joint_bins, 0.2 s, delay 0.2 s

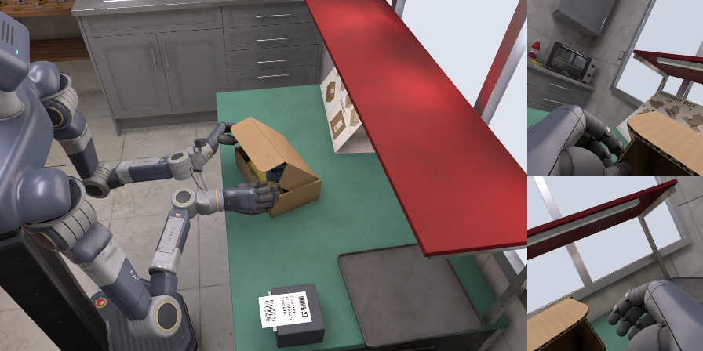R joints 46 36 -99 104 -52 -73 146, 569 -112 142, 90 33 -29, 42 -83 37, 31, tips 16 25 125, 21 74 124, 4 68 125, -13 69 122, -27 70 110. L joints -16 9 -13 96 -77 -55 134, 588 133 128, 94 -15 -29, -26 -90 -36, 0, tips 19 -41 124, 23 -57 126, 4 -49 122, -12 -54 120, -28 -52 109. Torso joints 580. Base. Camera 278 -834 982, 25 65 -72, 93 -37 -1

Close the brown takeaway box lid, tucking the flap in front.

156 150 122 146 158 144 114 152 129 117 128 128 139 128 128 138 128 128 135 128 128 139 128 128 128 128 127 128 128 129 1 128 128 128 128 128 128 128 128 128 128 128 128 128 128 128 129 128 128 128
